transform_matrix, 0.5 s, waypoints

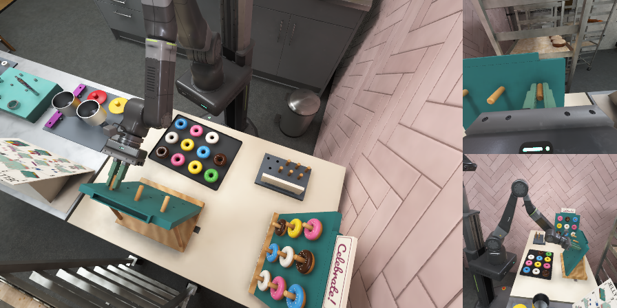R 656 156 259, 91 25 -34, 27 -96 0, 12. Base. Camera 597 552 888, -32 -26 -91, -60 80 -1
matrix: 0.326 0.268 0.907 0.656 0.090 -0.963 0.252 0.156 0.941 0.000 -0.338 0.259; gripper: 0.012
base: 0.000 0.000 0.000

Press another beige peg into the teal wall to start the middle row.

matrix: 0.324 0.265 0.908 0.650 0.089 -0.964 0.249 0.153 0.942 0.000 -0.336 0.261; gripper: 0.026
